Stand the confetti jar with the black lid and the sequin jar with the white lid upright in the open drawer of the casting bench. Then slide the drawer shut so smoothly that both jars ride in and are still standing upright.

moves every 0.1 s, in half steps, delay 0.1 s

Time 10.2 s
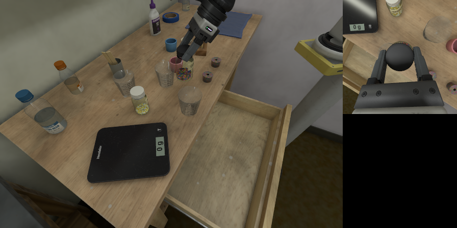C552 R505561347444582489481500598043

R575506418500476500500
R575516419500474500500
R572526421500474500500
R569540425500476500500
R564556429499476498500
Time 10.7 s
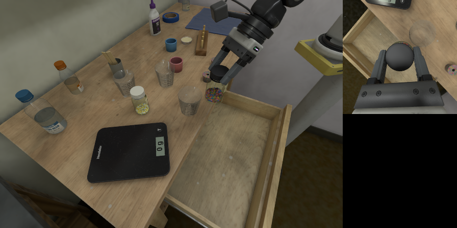C552 R524566325447582476459500591043

R555572438499478498500
R545584449500482500500
R534596463500488500500
R522602477500492500500
R514606487499494498500
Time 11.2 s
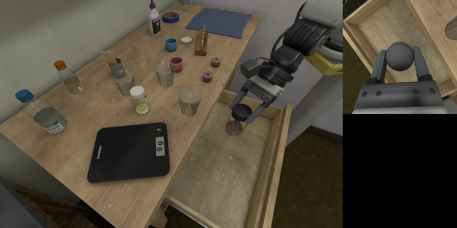C552 R536585312452582469445500584043

R506606493
R501606497
R500604500
R501596502
R501580502
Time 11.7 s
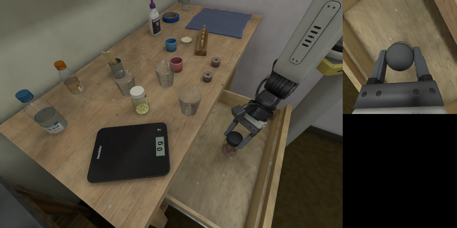C552 R538616310453582467443500582043

R500556500
R500534500
R500514500
R500504500
hold
